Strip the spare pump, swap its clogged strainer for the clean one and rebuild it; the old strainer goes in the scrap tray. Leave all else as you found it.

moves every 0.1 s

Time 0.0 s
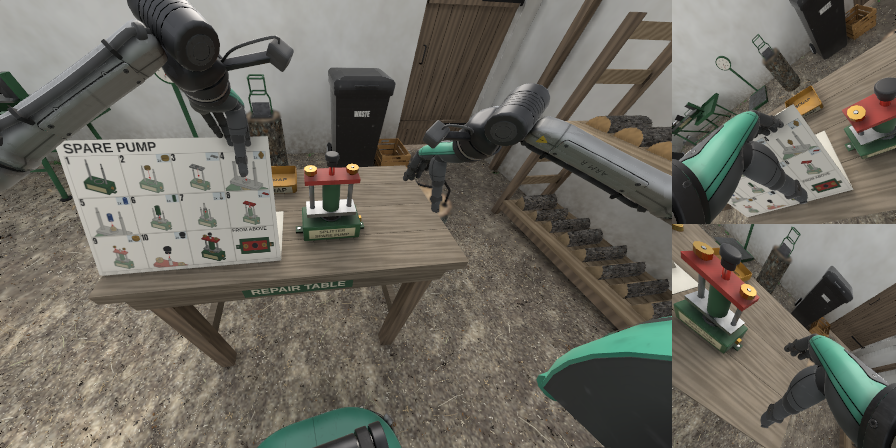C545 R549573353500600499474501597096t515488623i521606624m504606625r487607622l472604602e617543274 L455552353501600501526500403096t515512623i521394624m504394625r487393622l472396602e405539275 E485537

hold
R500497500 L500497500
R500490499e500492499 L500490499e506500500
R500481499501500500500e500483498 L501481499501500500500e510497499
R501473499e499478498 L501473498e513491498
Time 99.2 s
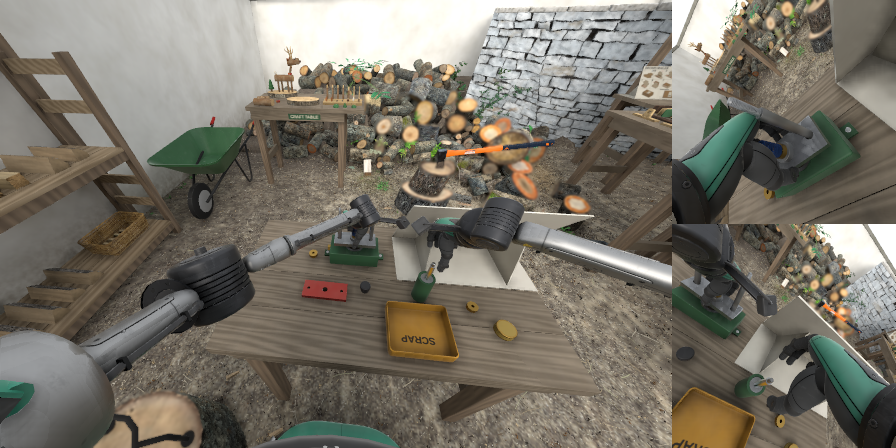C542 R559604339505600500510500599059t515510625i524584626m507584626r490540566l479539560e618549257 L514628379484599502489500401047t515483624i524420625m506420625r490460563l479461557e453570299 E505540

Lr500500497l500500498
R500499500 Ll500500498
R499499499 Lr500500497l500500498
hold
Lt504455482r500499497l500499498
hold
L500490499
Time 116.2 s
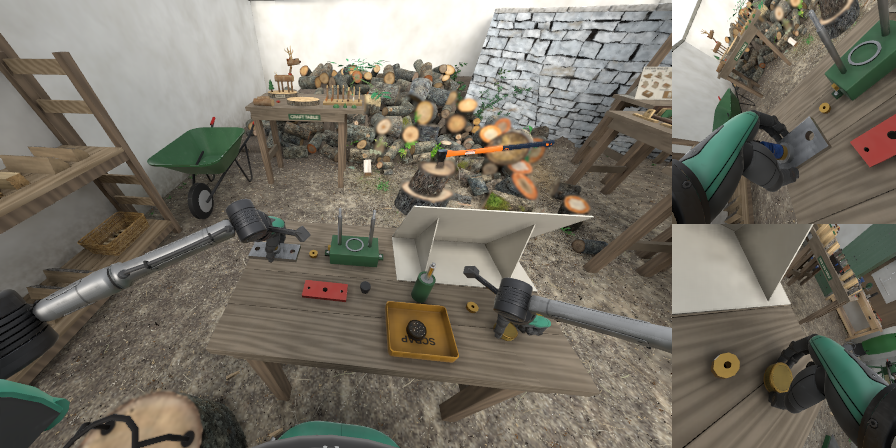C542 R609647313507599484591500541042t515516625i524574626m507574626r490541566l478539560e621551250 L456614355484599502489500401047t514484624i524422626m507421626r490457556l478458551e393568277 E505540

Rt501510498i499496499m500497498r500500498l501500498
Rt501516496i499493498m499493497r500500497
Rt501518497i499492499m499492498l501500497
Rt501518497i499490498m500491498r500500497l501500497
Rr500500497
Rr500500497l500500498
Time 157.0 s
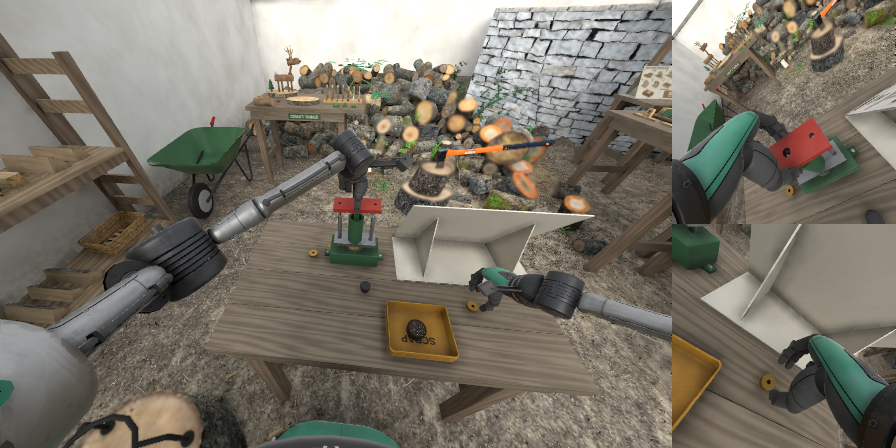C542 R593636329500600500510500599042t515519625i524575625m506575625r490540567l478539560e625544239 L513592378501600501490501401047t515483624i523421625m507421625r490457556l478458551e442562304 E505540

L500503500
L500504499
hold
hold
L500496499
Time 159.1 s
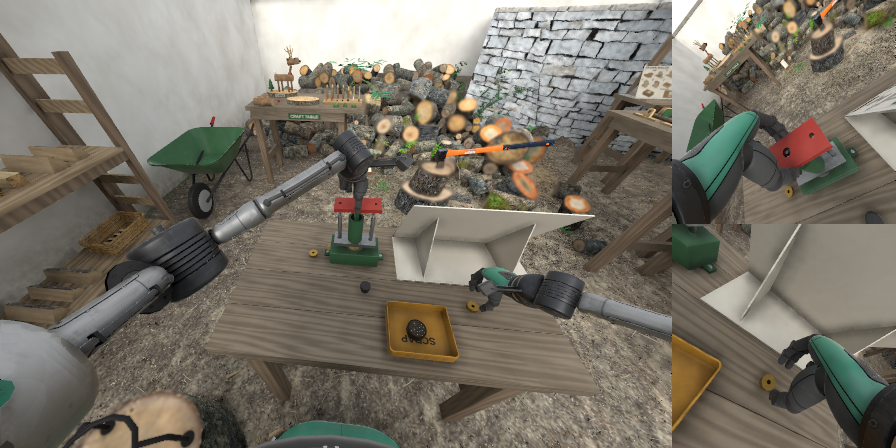C542 R593636329500600500510500599042t515519625i524575625m506575625r490540567l478539560e625544239 L514592378502600501490501401047t515483624i523421625m507421625r490457556l478458551e442562304 E505540

hold
L500501500
L500504500t505453480i499525495m498525492
L500503500
hold
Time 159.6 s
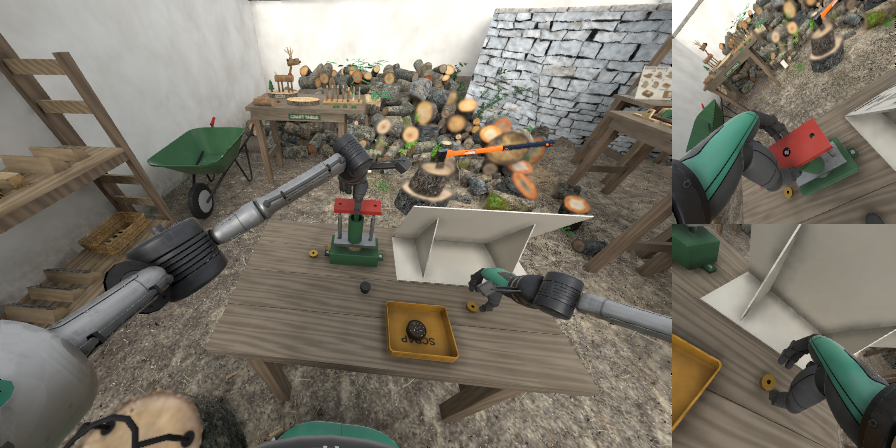C542 R593636329500600500510500599042t515519625i524575625m506575625r490540567l478539560e625545239 L513593379502600501490501401047t515483624i524420625m507421625r490457556l478458551e442562304 E505540

hold
L500496499
L501493499
L501492499
hold
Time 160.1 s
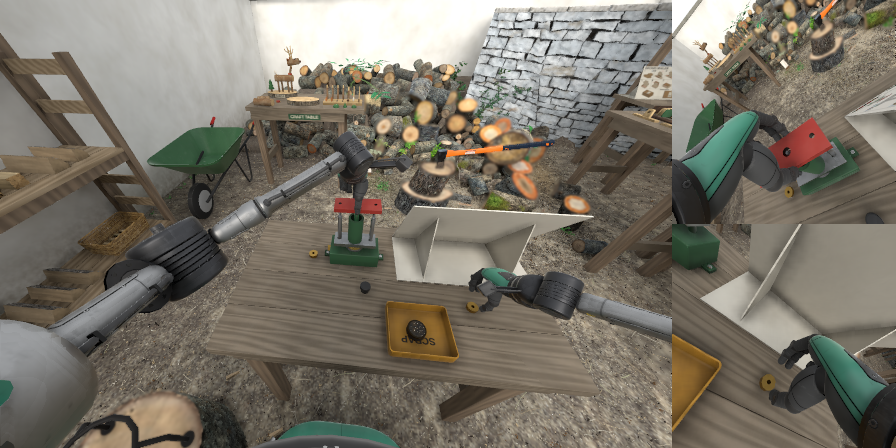C542 R593636329500600500510500599042t515519625i524575625m506575625r490540567l478539560e625545239 L514593379502600501490501401047t515483624i524420626m506420626r490457556l478458551e442562304 E505540

L499496498
hold
L500500499
L500504499
L500504499
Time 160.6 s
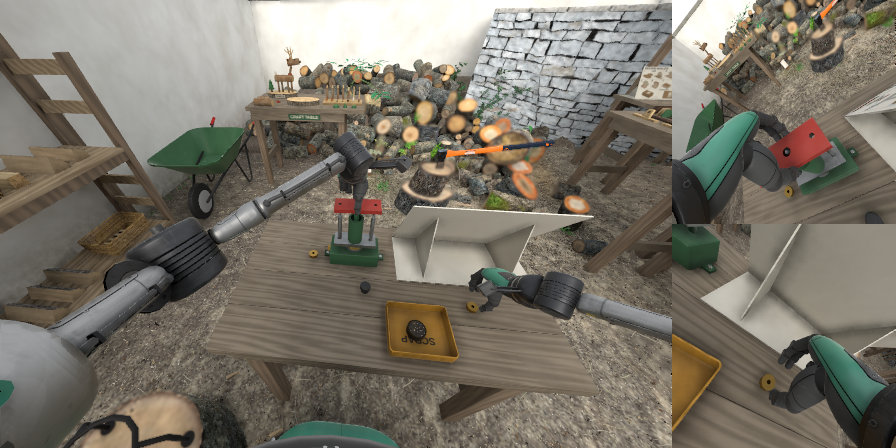C542 R593636329500600500510500599042t515519625i524575625m506575625r490540567l478539560e625545239 L514593378502600501490501401047t515483624i524420626m506420626r490457556l478458551e442562304 E505540

hold
hold
L500496499
L500493499
hold
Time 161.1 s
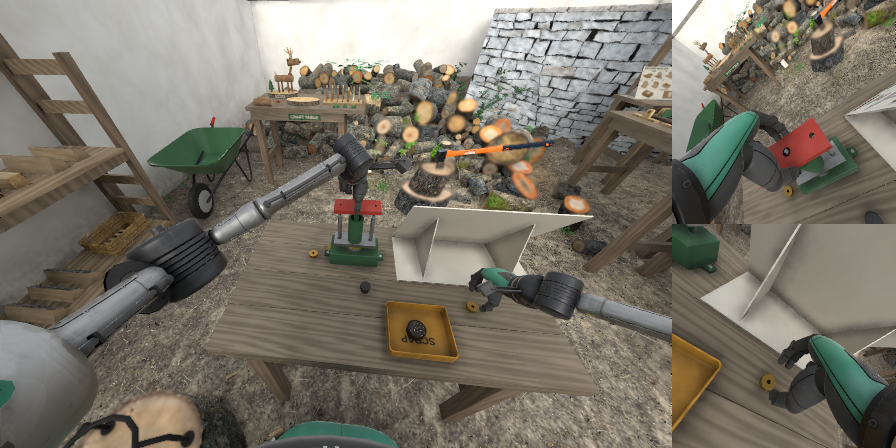C542 R593636329500600500510500599042t515519625i524575625m506575625r490540567l478539560e625545239 L513593378502600501490501401047t515483624i524420626m506420626r490457556l478458551e442562304 E505540

L500494499
hold
hold
L500500499
L500503499
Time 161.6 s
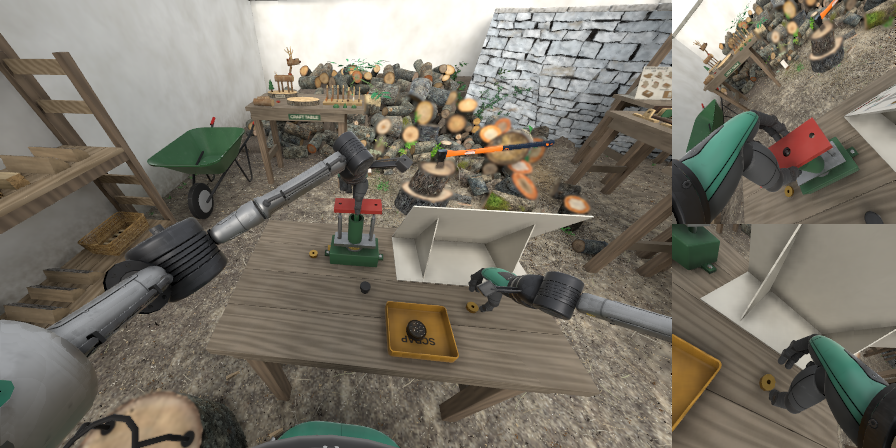C542 R593636329500600500510500599042t515519625i524575625m506575625r490540567l478539560e625545239 L514593378502600501490501401047t515483624i524420626m506420626r490457556l478458551e442562304 E505540

L500503498
hold
hold
hold
L500496499
L500493499
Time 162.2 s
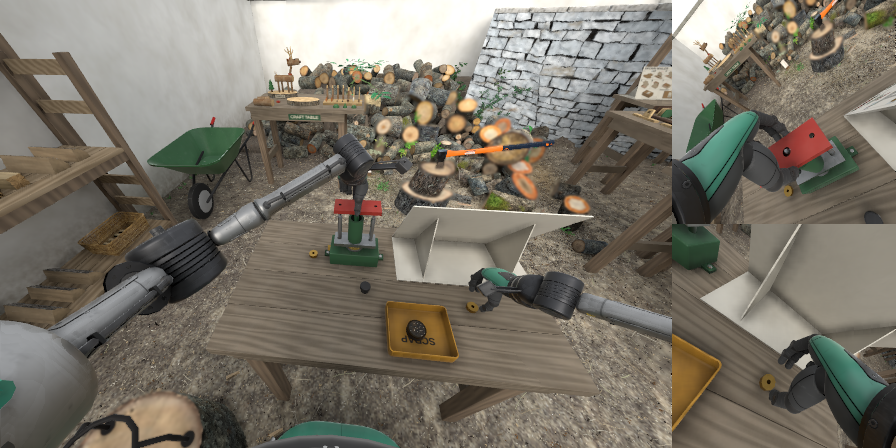C542 R593636329500600500510500599042t515519625i524575625m506575625r490540567l478539560e625545239 L513593378502600501490501401047t515483624i524420626m506420626r490457556l478458551e442563304 E505540

L500492499
Lt504454481
hold
L499497499
L499500499
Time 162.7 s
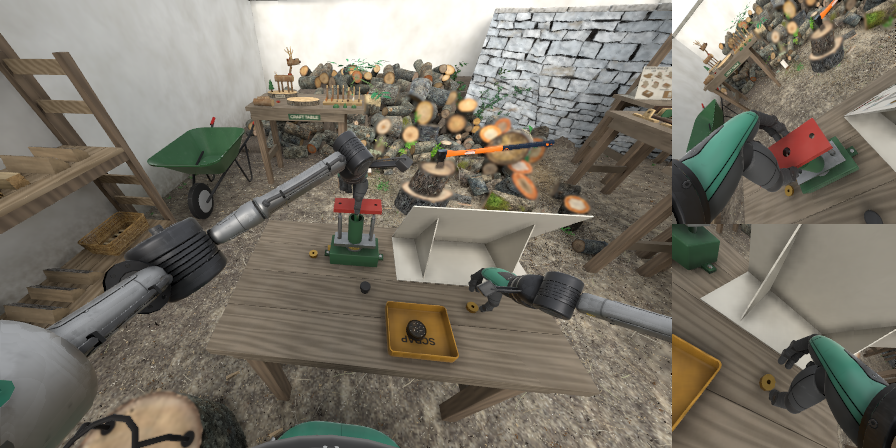C542 R593636329500600500510500599042t515519625i524575625m506575625r490540567l478539560e625545239 L513592378502600501490501401047t515483624i524420626m506420626r490457556l478458551e442562304 E505540

L499504499
L500503499
hold
hold
L500496499
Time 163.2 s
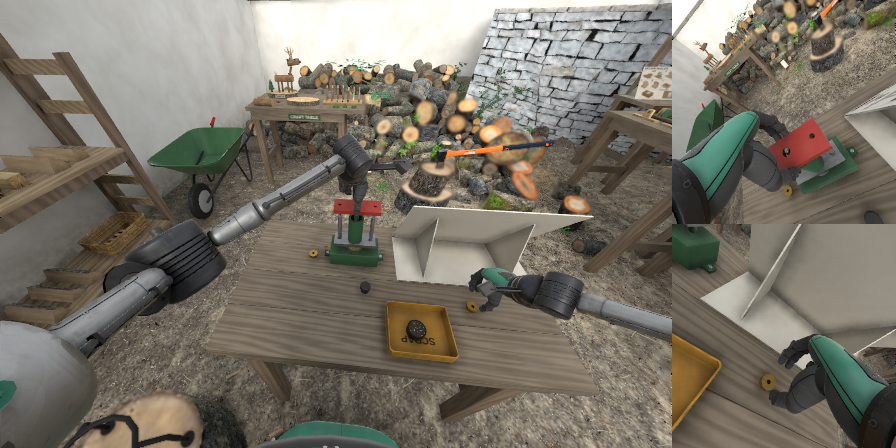C542 R593636329500600500510500599042t515519625i524575625m506575625r490540567l478539560e625545239 L513593378502600501490501401047t514483624i524420626m506420626r490457556l478458551e442563304 E505540

L500493499
L501492499
hold
L501496500
L501497500
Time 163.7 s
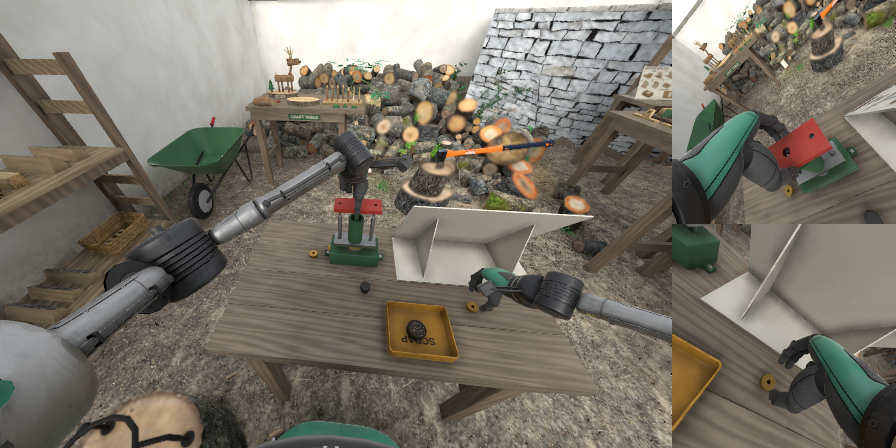C542 R593636329500600500510500599042t515519625i524575625m506575625r490540567l478539560e625545239 L514592378502600501490501401047t514483624i524420626m507420626r490457556l478458551e442562304 E505540

L501501500
L501504500
hold
L500500499
hold
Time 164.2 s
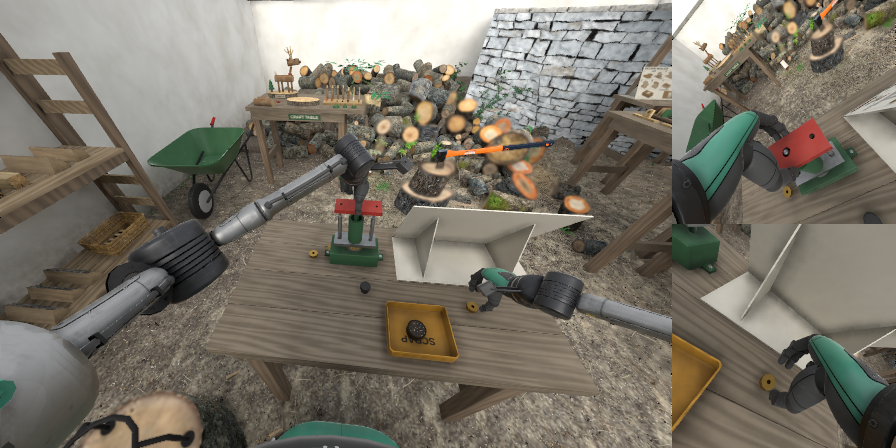C542 R593636329500600500510500599042t515519625i524575625m506575625r490540567l478539560e625545239 L514593378502600501490501401047t514483624i524420626m506420626r490457556l478458551e443563304 E505540

hold
L499501499
L499503499
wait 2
L500501500
L500498500
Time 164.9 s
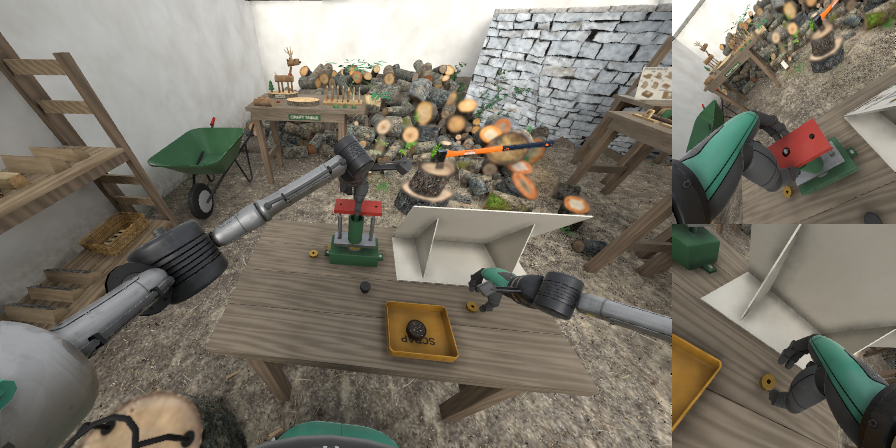C542 R593636329500600500510500599042t515519625i524575625m506575625r490540567l478539560e625545239 L514594378502600501490502401047t514483624i524420626m506420626r490457556l478458551e442563304 E505540

L500496500
L500494499t507454481i497526494
hold
hold
hold
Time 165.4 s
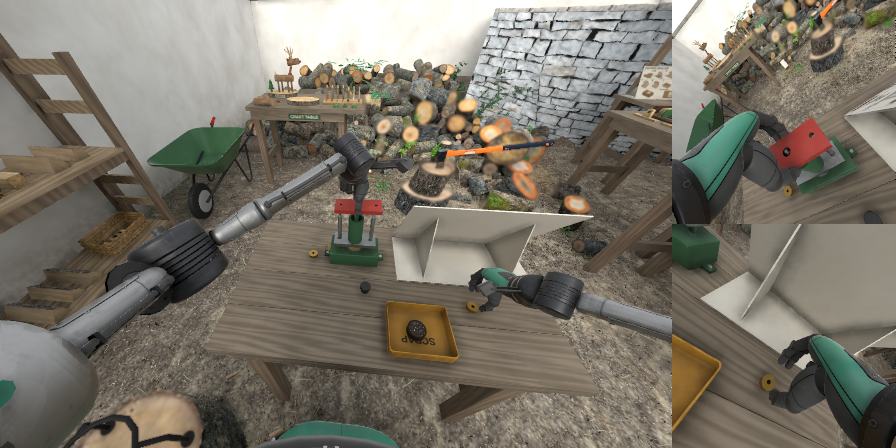C542 R593636329500600500510500599042t515519625i524575625m506575625r490540567l478539560e625545239 L514593378502600501490501401047t516483624i524420626m506421626r490457556l478458551e443563304 E505540

hold
hold
L500497501
L499497502
hold
hold
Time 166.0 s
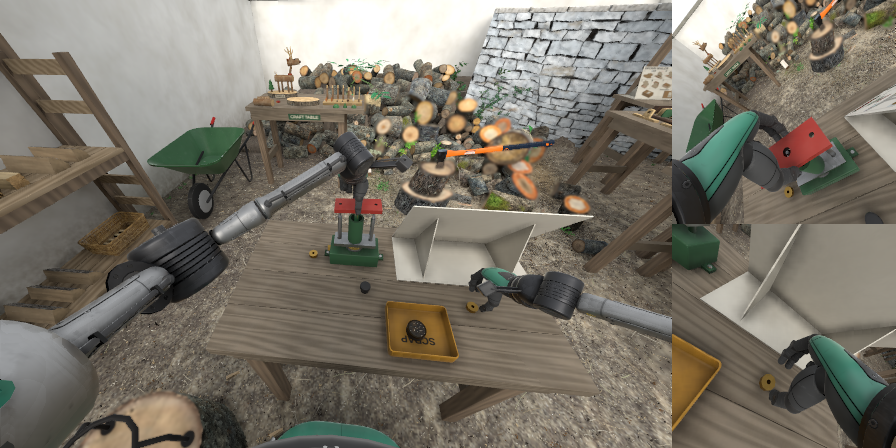C542 R593636329500600500510500599042t515519625i524575625m506575625r490540567l478539560e625545239 L514593379502600501490501401047t516483624i523420626m506421626r490457556l478458551e443562304 E505540

hold
Lt503454480
hold
L499497500
hold
hold
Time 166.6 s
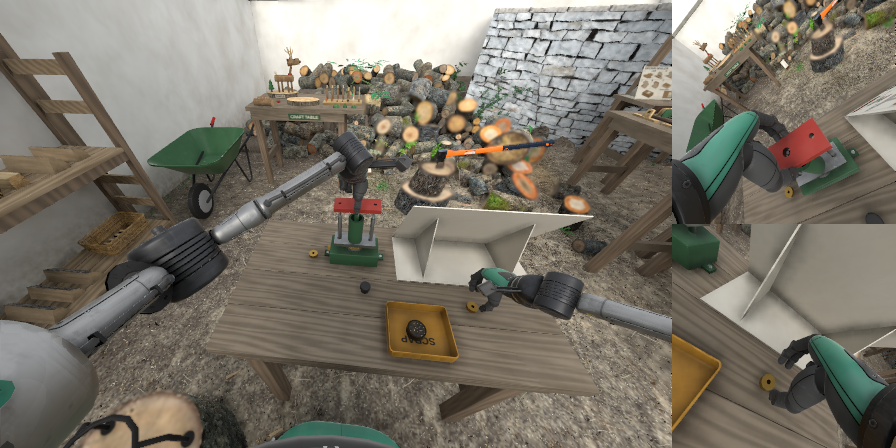C542 R593636329500600500510500599042t515519625i524575625m506575625r490540567l478539560e625545239 L513593379502600501490501401047t515483624i523420626m506421626r490457556l478458551e443562304 E505540

hold
L500499499
L500500499
L500502499
L500501499
hold
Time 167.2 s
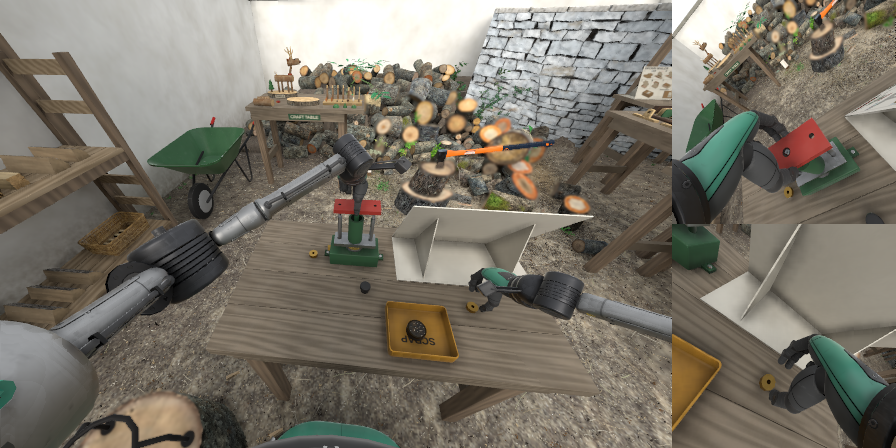C542 R593636329500600500510500599042t515519625i524575625m506575625r490540567l478539560e625545239 L513594379502600501490501401047t514483624i523420626m506421626r490457556l478458551e443563304 E505540

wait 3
L499498499
L499499500500497500500
L498501500500495500500
L500500499500498500500
L501499499501504500500
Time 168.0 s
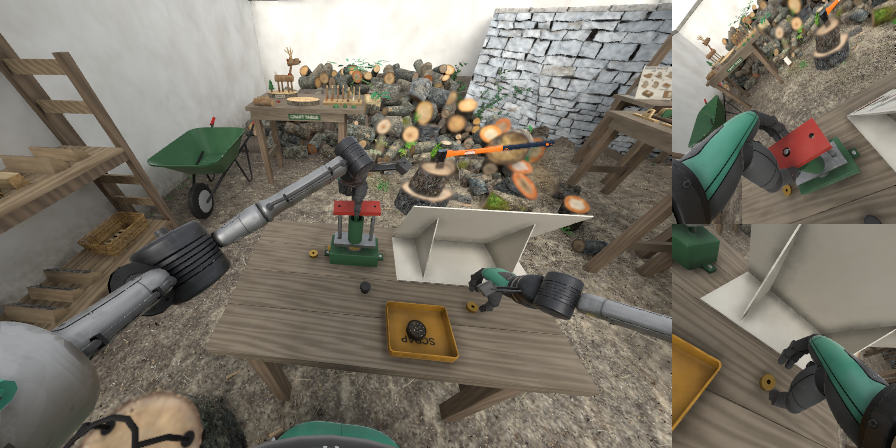C542 R593636329500600500510500599042t515519625i524575625m506575625r490540567l478539560e625545239 L513595379502600501494501400047t515483624i523420626m506421626r490457556l478458551e443563303 E505540

L500498499501508500500
L498498500500507500500
L499498500500502500500
L500498499500496500500
L501498499500493500500e504497502
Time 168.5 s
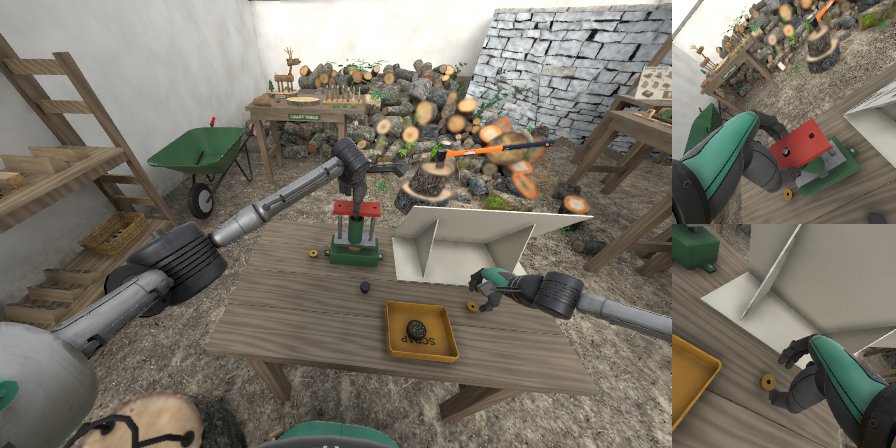C542 R593636329500600500510500599042t515519625i524575625m506575625r490540567l478539560e625545239 L513595379502600501488501401047t514483624i524420626m506421626r490457556l478458551e442564303 E505540

L501498499500493500500
L499498499500498500500
L497498499500503500500
L498498499500507500500
L500498499500507500500
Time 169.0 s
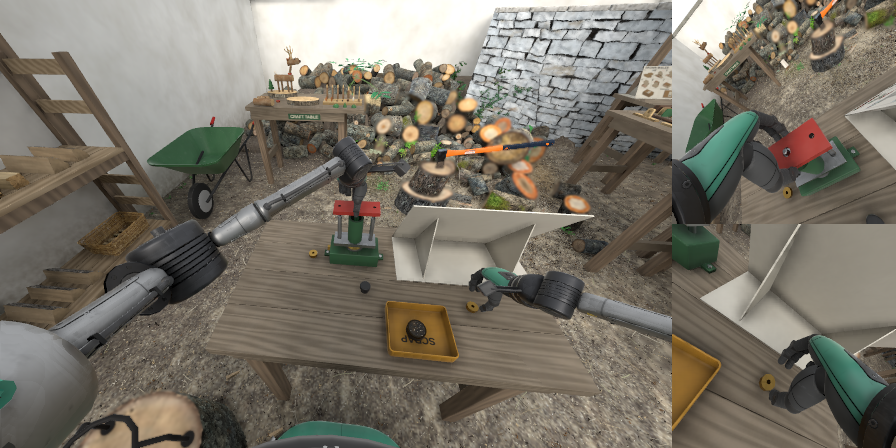C542 R593636329500600500510500599042t515519625i524575625m506575625r490540567l478539560e625544239 L513595379502600501489501401047t515483624i524420626m506420626r490457556l478458551e442563303 E505540

L501498498500502500500
L500499498500497500500
L500500498500496500500
L500501499
hold
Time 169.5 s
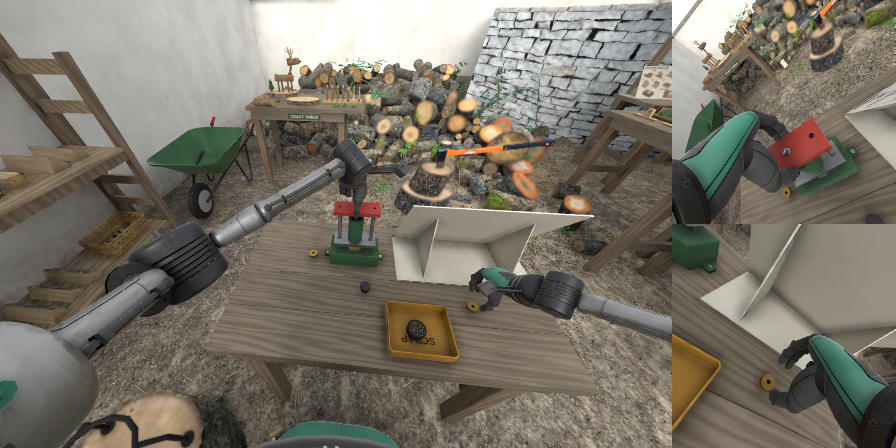C542 R593636329500600500510500599042t515519625i524575625m506575625r490540567l478539560e625544239 L513596379502600501490501401047t514483624i524420626m506420626r490457556l478458551e442563303 E505540

L499500499
hold
hold
hold
R499513498 L499504499
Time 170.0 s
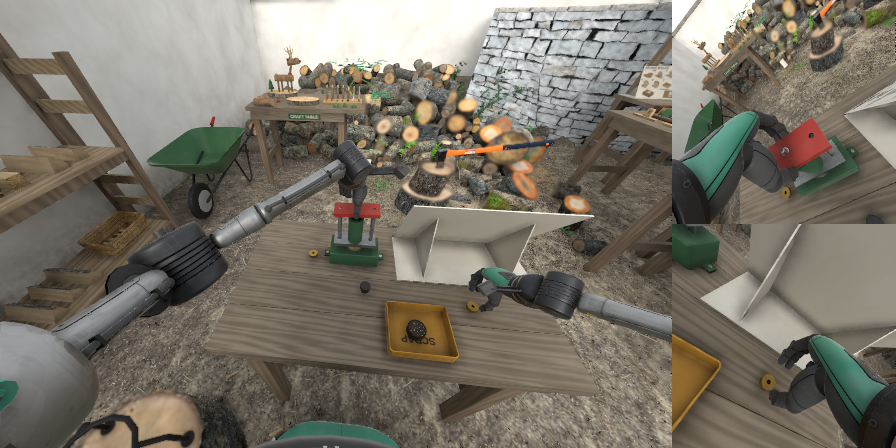C542 R593636329500600500510500599042t515519625i524575625m506575625r490540567l478539560e625544239 L513597379502600501490501401047t514483624i524420626m506420626r490457556l478458551e442564303 E505540

R498526497 L499511499
R498529497 L500513499
R499521499 L500510499
R499510500501500500500
R499503499 L499499498
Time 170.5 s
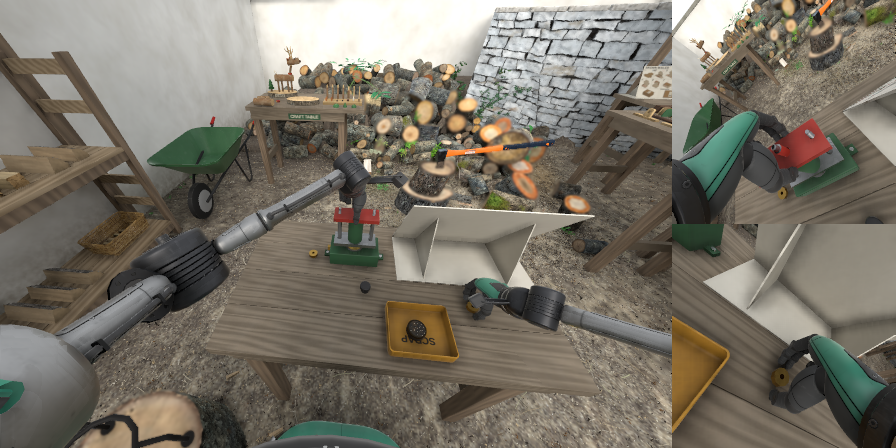C542 R593647328500600500510500599042t515519625i524575625m506575625r490540567l478539560e623549242 L513602379502600501490501401047t514483624i524420626m506420626r490457556l478458551e442566302 E505540

R500499500
hold
hold
Rt500507500i500495500m500494500 L499500499t502475494i499513498m500514496
Rt500512500i500489500m500488500 Lt500501500i500501500m500501500
Rt500512500i500488500m500488500 Li500499500m500499500
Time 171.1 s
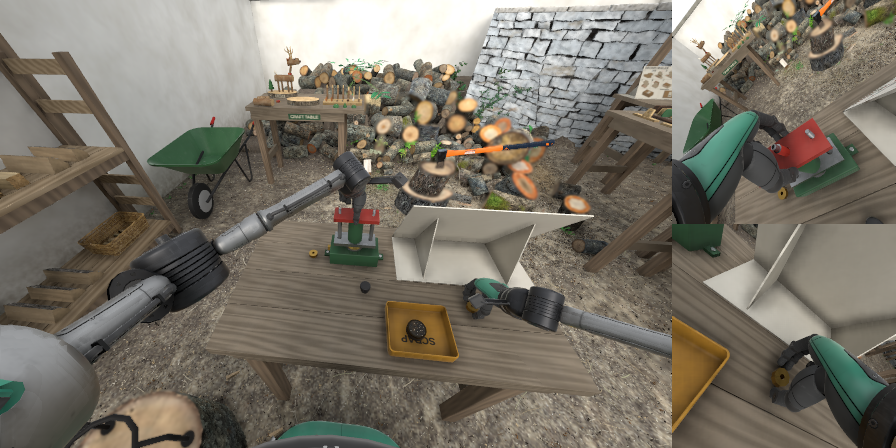C542 R593647329500600500510500599032t515524625i524571625m506570626r490540567l478539560e623549242 L513602379502600501490501401049t515484624i524420626m507420626r490457556l478458551e442566302 E505540

Rt500503499i500499500m500498499r500500499l500500499 Lt500501500i500498500m500499500
Rt500507498i500499499m500498498r500500498l500500498 Lt500501500i500498500m500498500
Rt501512496i499497498m500496497r500500497l501500497 L500500499t500502500i500498500m500498500
Rt501513497i499494499m499493498r500500497 Lt500510500i500492500m500492500r500501504l500501503
Rt501512497m499492498r500500497l501501497 Lt500510500i500491500m500491499r500501503
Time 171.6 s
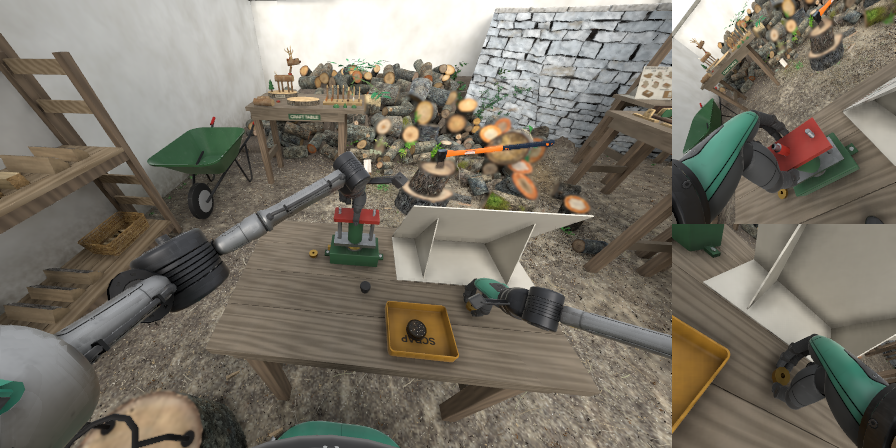C542 R593647329500600500510500599022t516530624i523566625m506567625r490540564l479539557e623549242 L513602379502600501490501401057t515488624i524415626m507415626r490457556l478459551e442566302 E505540

Rr500500497 Lt500507500i500494499m500494499r500502507l501502506
Ri500494498m500492497r500500497l500500498 Li500499499m500500499r500501504l500501503
Rt500512496r500500497l500500498 Lt501500500i500503500m500503500
Li500503500r500500502l500500502
Rt500513497i499495499r500501497l500501498 Lt500499500
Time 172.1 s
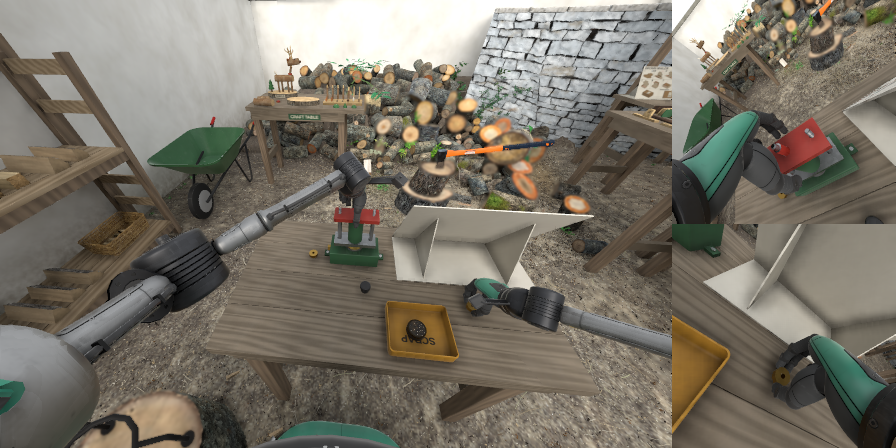C542 R593647329500600500510500599021t515529624i524565625m506566625r490540560l479540554e623549242 L513602379502600501490501401068t515495624i524411625m507412625r490459562l478460556e442566302 E505540

Lr500500502
Lr500500502l501500502
Rr500501498l500501498
L500489500
L500471500r500501501
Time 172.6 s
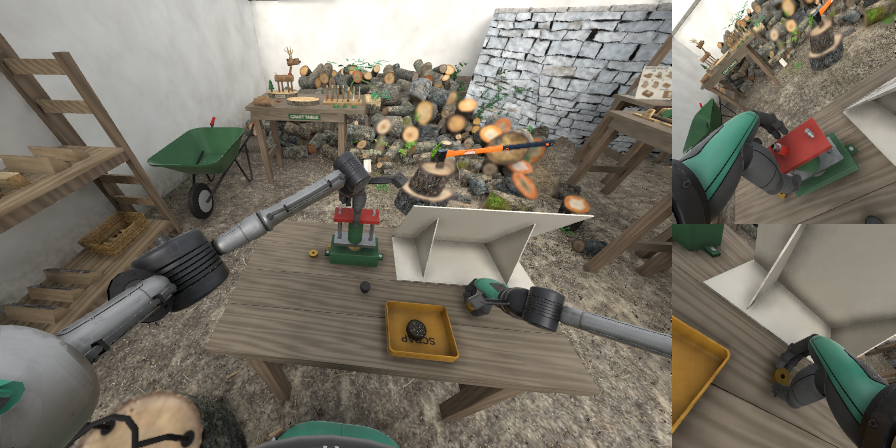C542 R593647329500600500510500599021t515529624i524565625m506566625r490541557l478542551e623549242 L513602379502600501490501401066t515494624i524412625m507412625r490459565l479461559e442566303 E505540

Rm500493498r499502499 L500459500e499482508
L500462499
L499471499
L500479500
L500485500
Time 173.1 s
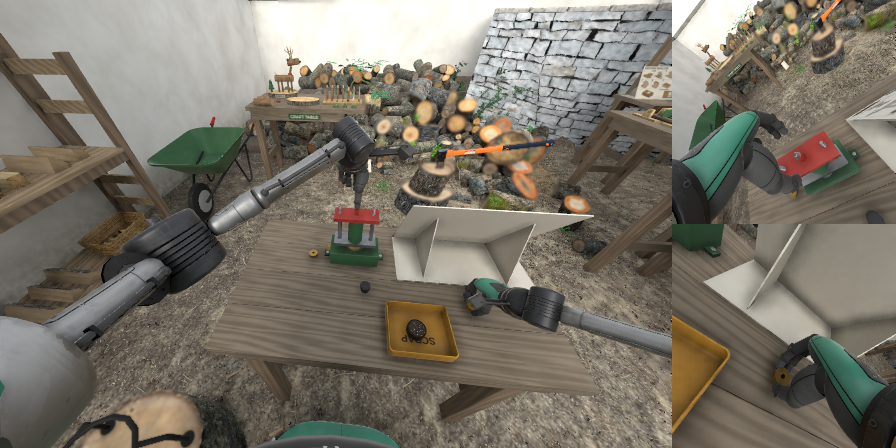C542 R593647329500600500510500599021t515529624i524565625m506567625r490543556l478542551e623549242 L513585379502600501490501401066t515494624i524412625m507412625r490460566l479461559e442559305 E505540

L500491500
L500495500
L499497500
hold
hold
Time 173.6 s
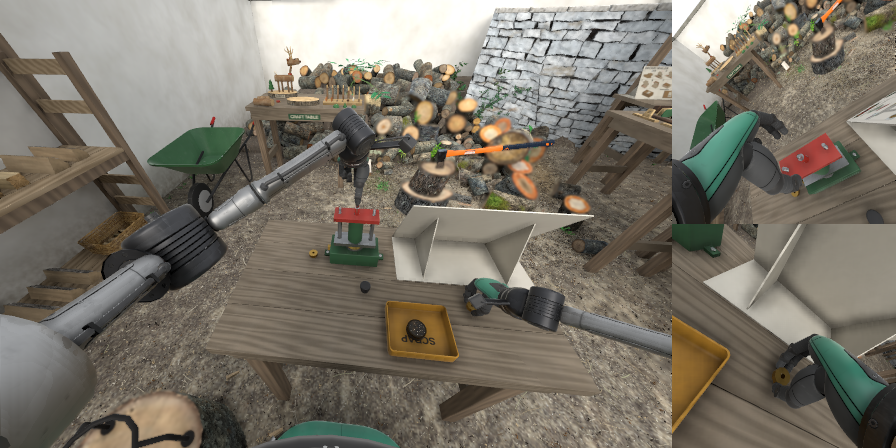C542 R593647329500600500510500599021t515529624i524565625m506567625r490543556l478542551e623549242 L513583379502600501490501401066t515494624i524412625m507412625r490460566l479461559e443558306 E505540

hold
hold
hold
L500500500
L500500501
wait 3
R500487499 L480500499t500493500i500507500m500506500
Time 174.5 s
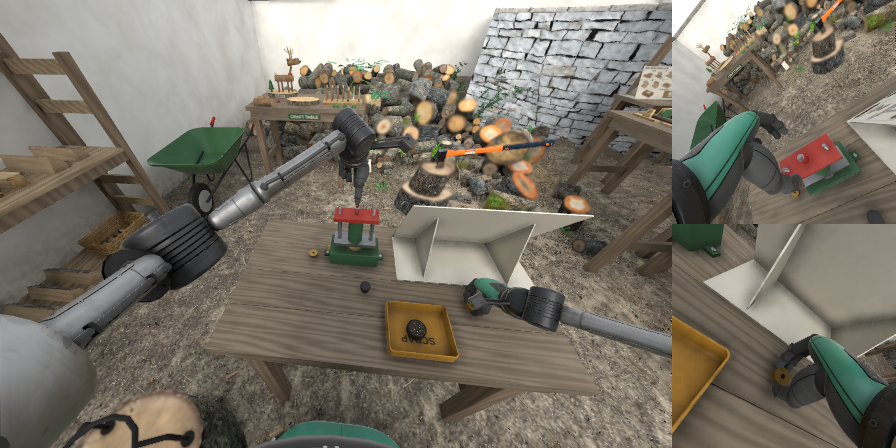C542 R593647329500600500510500599021t515529624i524565625m506567625r490543556l478542551e623549242 L513583379502600501490501401066t515494624i524412625m507412625r490460566l479461559e443558306 E505540

R498474499 L459501500500500501500t500488500i500512500m500511500
R491461501 L446504500t500498500i500503500m500505500
R481456501 L448509499t500494500i500502500m500502499r500500499
R470456502 L456522499499500500500t500499500i500502500m500502500r500499500
R462461503 L465534500t500496500i500505500m500505500e471512486
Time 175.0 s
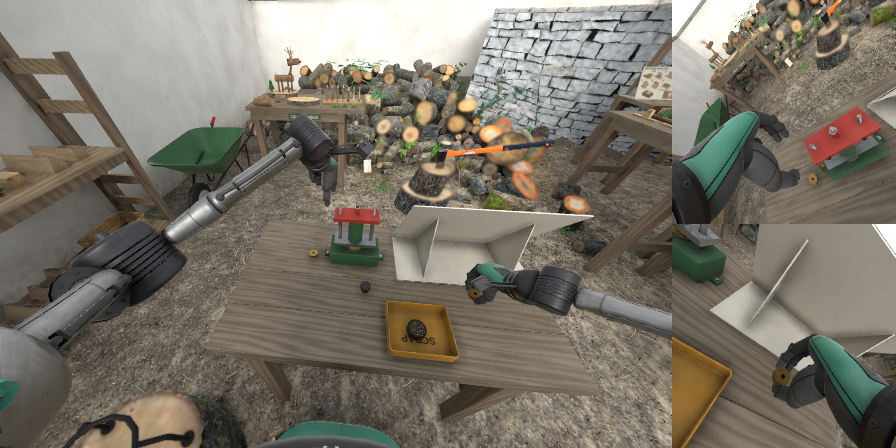C542 R587629329500600501510499599021t515530624i524565625m506567625r490543556l478542551e625544239 L492587379501600501490501401050t515485624i524420625m507420625r490460566l479461559e426563302 E505540

R458465504 L475545500499500501500t500497500i500505500r500500501
R457466504 L482549501t500497500i500501500m500501500r499500500
R456466503 L487551500t501491499i499504499m500503499r500500498l500500498
R456465503 L489551500t501500500i500501500m500501500r499500500l500501500
R456465503 L491551499t500495500i500504500m500504500r500500499
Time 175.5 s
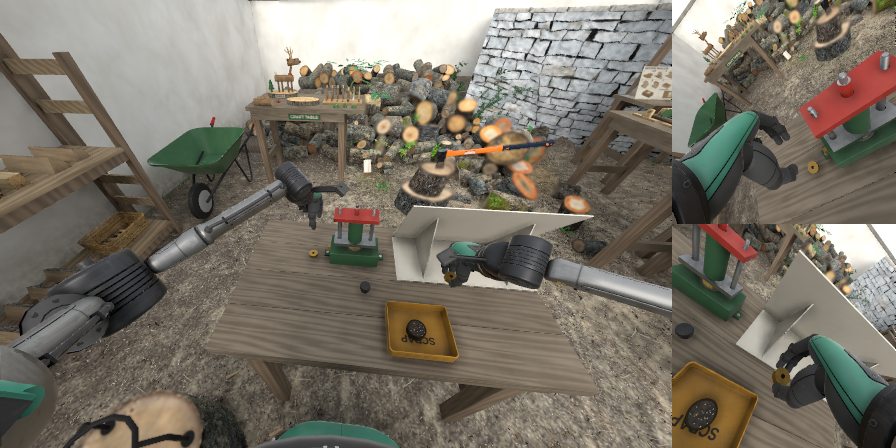C542 R565612331500600501510499599021t515530624i524565625m506567625r490543556l478542551e623544247 L482611379500600500490500401038t515479624i523426625m507425625r490460565l479461558e419571295 E505540

R456465503e489497531 L492550499t500503501i500499501m500499501r500500501l500500501
R456465503 L493543499
R457465504 L494535500
R456466503 L496525500
R456465504 L497517500
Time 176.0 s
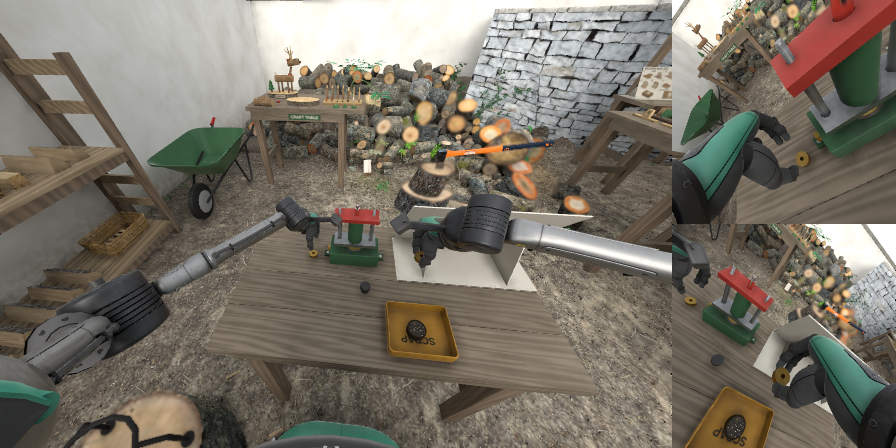C542 R544595332500600500510500599021t515530624i524565625m506567625r490543556l478542551e616543264 L479631379500600500490500401041t515481625i523425626m507424626r490460566l478461559e420577291 E505540

R456466508500500501500 L498511499
R458469514 L498507499
R464477527 L499503500
R471486539
R484498548
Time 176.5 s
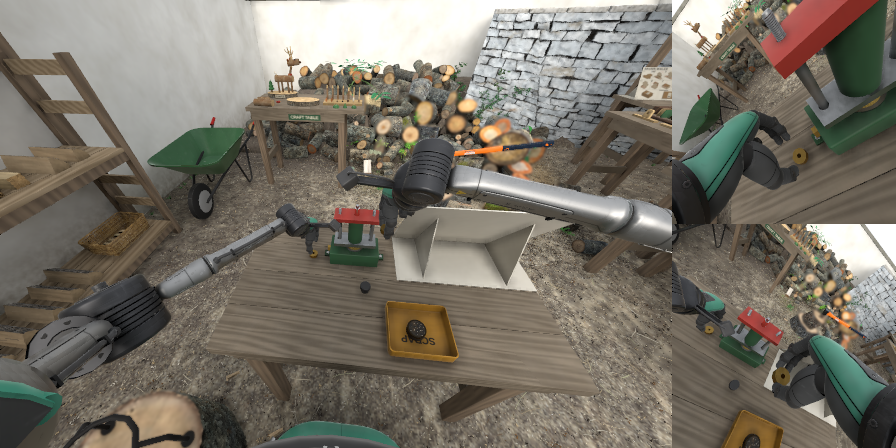C542 R525582343500600500510500599021t515530624i524565625m506567625r490543556l478542551e601540282 L478635379500600500490500401041t515481625i523425626m507424626r490460566l478461559e420578290 E505540

R494508551
R503515553
R506517551
R507516545
R505513536 L500500500
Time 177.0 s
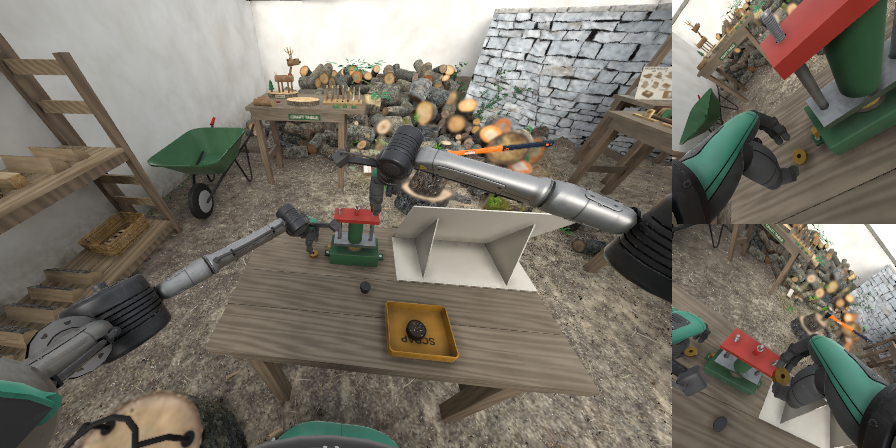C542 R524588367500600499510501599021t515530624i524565625m506567625r490543556l478542551e589542290 L478635379500600500490500401041t515481625i523425626m507424626r490460566l478461559e420578290 E505540

R504510526
R504507518
R504505511
R502502506
R501501503
